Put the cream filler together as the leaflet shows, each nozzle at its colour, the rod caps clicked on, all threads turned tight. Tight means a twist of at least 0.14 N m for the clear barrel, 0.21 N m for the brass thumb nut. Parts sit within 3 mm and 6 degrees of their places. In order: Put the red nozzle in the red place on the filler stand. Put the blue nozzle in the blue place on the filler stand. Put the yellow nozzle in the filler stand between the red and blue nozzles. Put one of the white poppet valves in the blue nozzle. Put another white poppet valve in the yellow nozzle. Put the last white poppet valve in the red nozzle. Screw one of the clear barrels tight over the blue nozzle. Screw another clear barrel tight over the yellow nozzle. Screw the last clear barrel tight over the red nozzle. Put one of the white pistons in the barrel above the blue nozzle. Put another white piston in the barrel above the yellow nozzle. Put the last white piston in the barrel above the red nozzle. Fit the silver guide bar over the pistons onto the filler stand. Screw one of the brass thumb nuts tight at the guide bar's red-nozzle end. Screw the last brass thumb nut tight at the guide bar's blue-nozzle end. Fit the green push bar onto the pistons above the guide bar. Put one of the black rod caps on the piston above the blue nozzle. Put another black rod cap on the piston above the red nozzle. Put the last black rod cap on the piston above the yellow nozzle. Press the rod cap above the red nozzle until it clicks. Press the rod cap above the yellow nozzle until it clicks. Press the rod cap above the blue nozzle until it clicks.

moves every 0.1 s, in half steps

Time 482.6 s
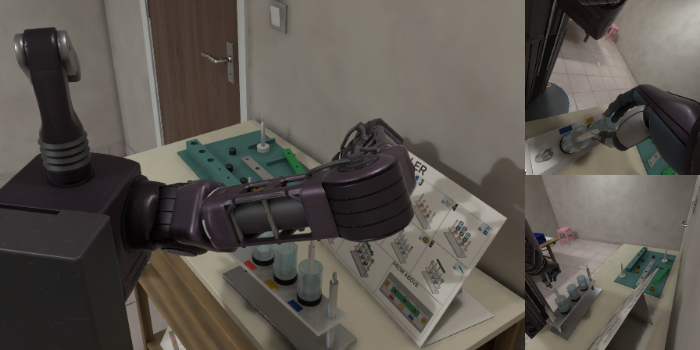C532 R523651448500600500405500532022t513522605i520557606m505556605r492533555l482533550e532591381

hold
R496500502
hold
R496500502
R496500502
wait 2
B502502501
B508507503
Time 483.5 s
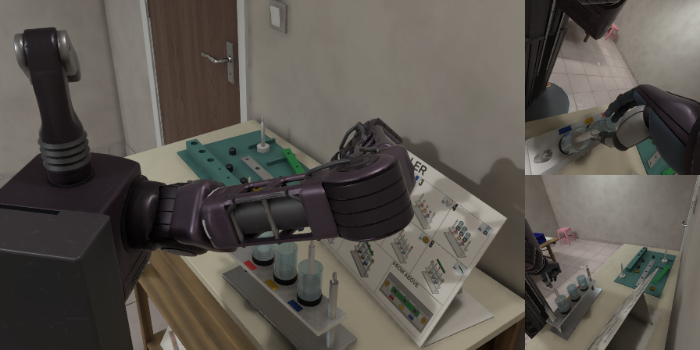C532 R523651448500600500405500532022t513522605i520557606m505556605r492533555l482533550e531591381

B517514505
B526522508
B533529511
B540535513
B545540514
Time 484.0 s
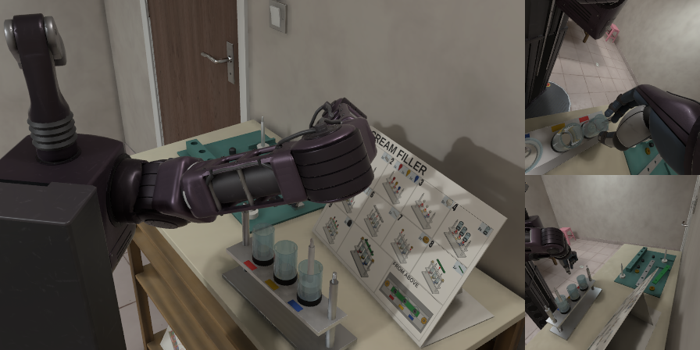C532 R510651471500600500404500529022t513522605i520557606m505556605r492533555l482533550e523591401

B548543515
B550545516
B550544517
B549543516
B547541515
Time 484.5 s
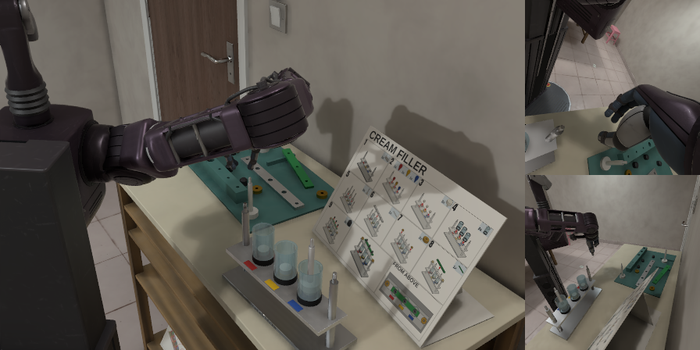C532 R488651506500600500403500523022t513522605i520557606m505556605r492533555l482533550e505591436

B542537513
B536531512
B529525510
B521518507
B512510504
